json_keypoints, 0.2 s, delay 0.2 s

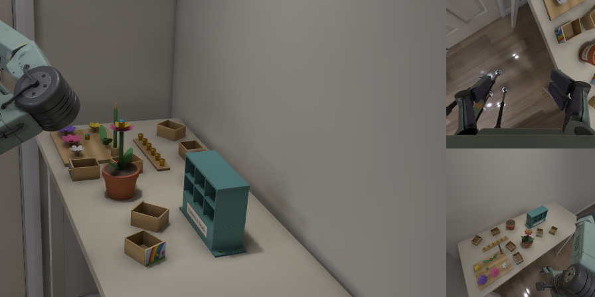R 379 324 180, 14 8 -99, 96 -27 12, 105. Base. Camera 645 -1154 746, 18 90 -39, 98 -16 8
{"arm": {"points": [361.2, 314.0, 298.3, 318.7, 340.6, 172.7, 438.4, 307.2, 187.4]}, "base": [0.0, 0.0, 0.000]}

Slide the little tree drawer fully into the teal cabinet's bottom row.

{"arm": {"points": [379.4, 324.7, 265.9, 381.4, 363.7, 142.7, 459.7, 312.7, 165.4]}}
